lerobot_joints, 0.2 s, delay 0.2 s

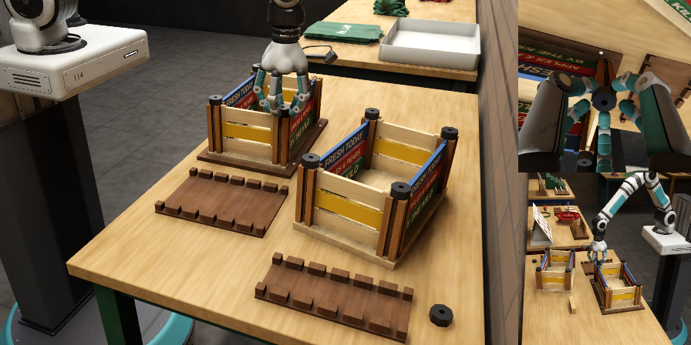R joints -17 29 107 -1 44 146, 556 146 163, 0 -1 -100, -63 -77 1, 42, tips 0 -29 147, 28 -9 146, 17 24 146, -17 23 147, -27 -9 147. Torso joints 723. Base. Camera 866 -762 558, -32 80 -51, 93 38 0
{"j1.pos": -16.6, "j2.pos": 29.4, "j3.pos": 106.5, "j4.pos": -0.6, "j5.pos": 44.3, "j6.pos": 146.4, "grip.pos": 27, "thumb_x.pos": 0.0, "thumb_y.pos": -29.0, "thumb_z.pos": 146.6, "index_x.pos": 27.9, "index_y.pos": -8.7, "index_z.pos": 146.3, "middle_x.pos": 16.8, "middle_y.pos": 23.7, "middle_z.pos": 146.4, "ring_x.pos": -17.2, "ring_y.pos": 23.4, "ring_z.pos": 146.8, "little_x.pos": -27.4, "little_y.pos": -9.3, "little_z.pos": 146.6, "t1.pos": 723.0, "forward.pos": 0.0, "left.pos": 0.0, "turn_left.pos": 0.0}

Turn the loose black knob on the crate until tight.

{"j1.pos": -16.6, "j2.pos": 29.3, "j3.pos": 106.6, "j4.pos": -0.6, "j5.pos": 44.1, "j6.pos": 97.8, "grip.pos": 26, "thumb_x.pos": 0.0, "thumb_y.pos": -29.4, "thumb_z.pos": 146.1, "index_x.pos": 28.4, "index_y.pos": -9.1, "index_z.pos": 146.7, "middle_x.pos": 17.1, "middle_y.pos": 24.4, "middle_z.pos": 146.2, "ring_x.pos": -17.0, "ring_y.pos": 23.3, "ring_z.pos": 146.8, "little_x.pos": -27.2, "little_y.pos": -9.2, "little_z.pos": 146.7, "t1.pos": 723.0, "forward.pos": 0.0, "left.pos": 0.0, "turn_left.pos": 0.0}
